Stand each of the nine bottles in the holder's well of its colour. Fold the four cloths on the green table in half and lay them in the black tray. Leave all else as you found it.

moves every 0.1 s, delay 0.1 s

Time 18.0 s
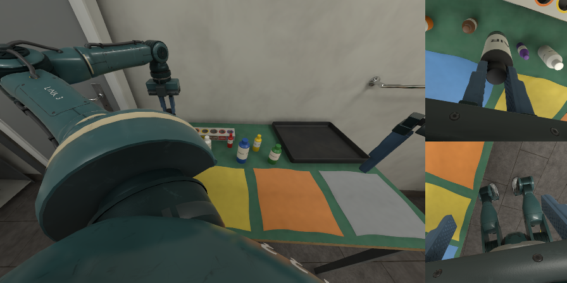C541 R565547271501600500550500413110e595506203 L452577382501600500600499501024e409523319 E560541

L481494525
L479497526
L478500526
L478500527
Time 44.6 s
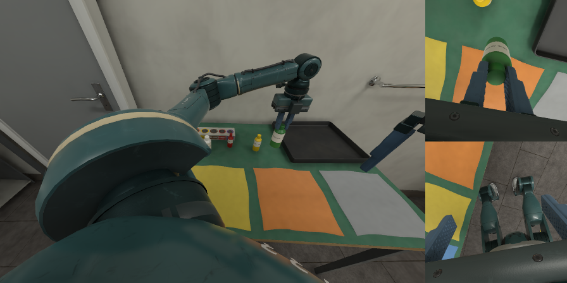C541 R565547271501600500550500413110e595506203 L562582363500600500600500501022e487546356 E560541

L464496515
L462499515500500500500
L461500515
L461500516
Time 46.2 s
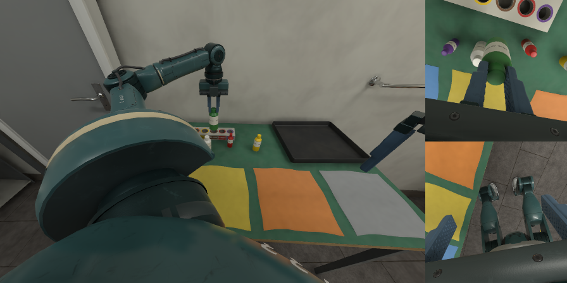C541 R565547271501600500550500413110e595506203 L496580389500600500600500501022e435540347 E560541

L461500515
L461499516
L461499516
L461499516
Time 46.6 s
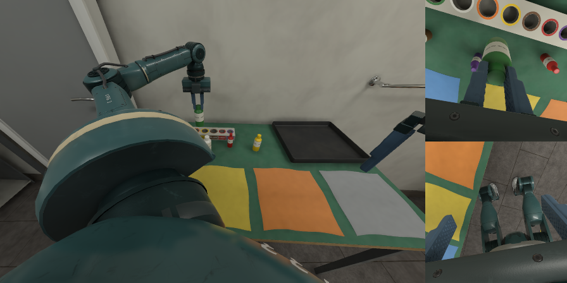C541 R565547271501600500550500413110e595506203 L479580396500600500600500501022e428538342 E560541

L461499516
L461500515
L462501515
L465501515
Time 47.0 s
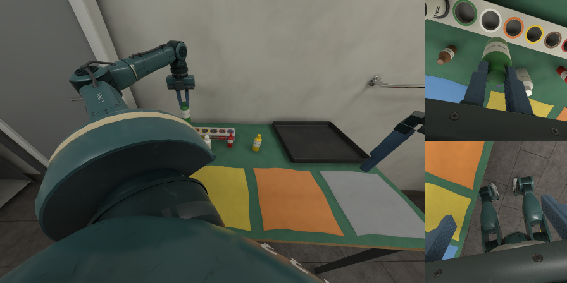C541 R565547271501600500550500413110e595506203 L462580403500600500600500501022e423536339 E560541

L469503514e498504498
L474505511
L480508509
L487510506
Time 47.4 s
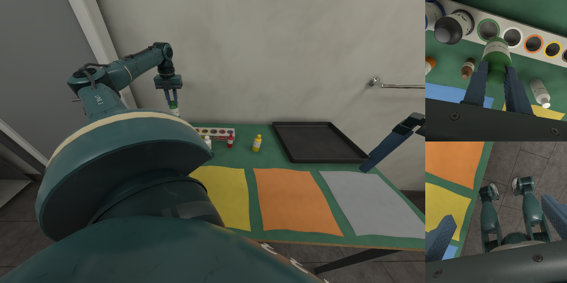C541 R565547271501600500550500413110e595506203 L448583409501600500600499501022e423537338 E560541

L493511504
L497513502
L499514500
L500514499
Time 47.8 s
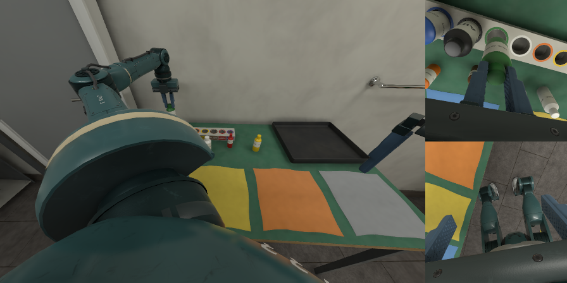C541 R565547271501600500550500413110e595506203 L444588411500600500600500501022e423537338 E560541

L500513500
L500513500
L500514500
L500512500
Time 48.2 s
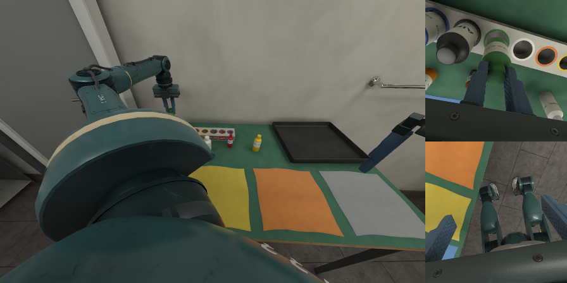C541 R565547271501600500550500413110e595506203 L444594411500600500600500501022e423537338 E560541

L500510500
L500507500
L500504499
hold
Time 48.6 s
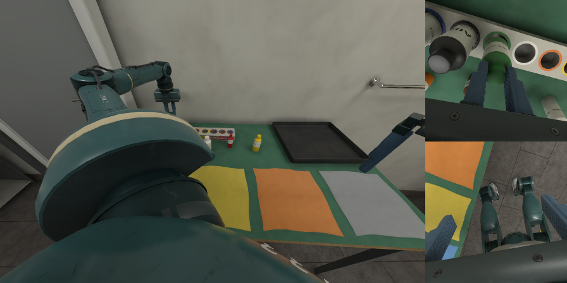C541 R565547271501600500550500413110e595506203 L444599411500600500600500501022e423538338 E560541

L500500500
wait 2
L500500500
L500501500
L500502501
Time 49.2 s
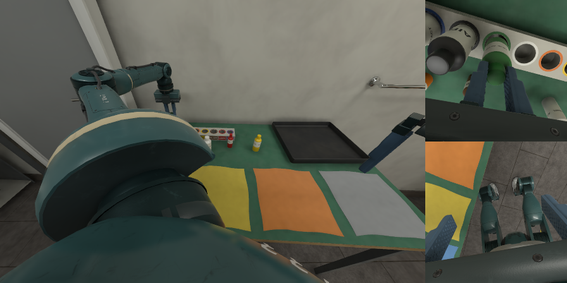C541 R565547271501600500550500413110e595506203 L444599411500600500600500501022e423538338 E560541

L500502501
L500503500
L500503499
L500504499
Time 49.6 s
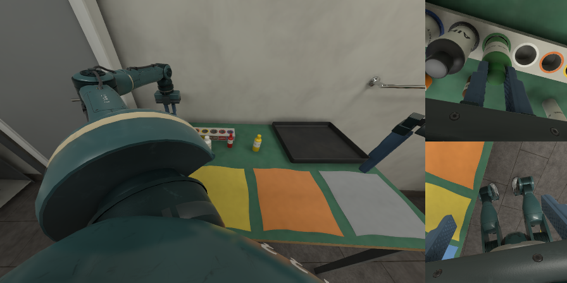C541 R565547271501600500550500413110e595506203 L444601411500600500600500501022e423538339 E560541

L499506500
L500508500
L500509500
L500509500
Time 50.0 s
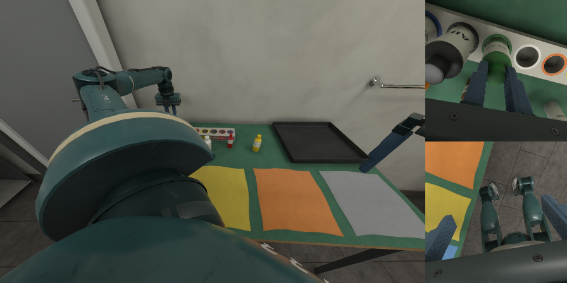C541 R565547271501600500550500413110e595506203 L444604411500600500600500501022e423538339 E560541

L500508500
L500506500
L500504500
hold
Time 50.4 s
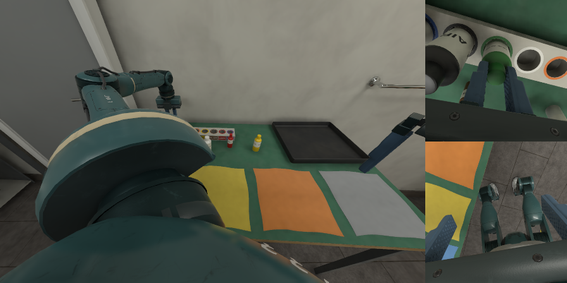C541 R565547271501600500550500413110e595506203 L444607411500600500600500501022e424538339 E560541

hold
hold
L500500500500500500514
hold
hold
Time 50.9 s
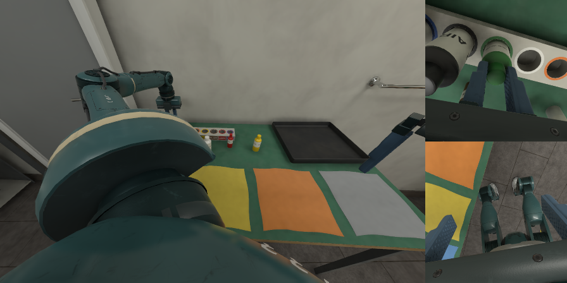C541 R565547271501600500550500413110e595506203 L444608411500600500600500501027e424538339 E560541

hold
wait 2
L500498500
L500495500
L500490500
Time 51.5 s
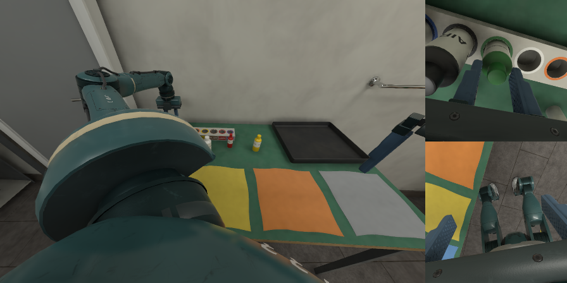C541 R565547271501600500550500413110e595506203 L444607411500600500600500501036e424538339 E560541

L501486499
L505484496
L510484493
L517487488
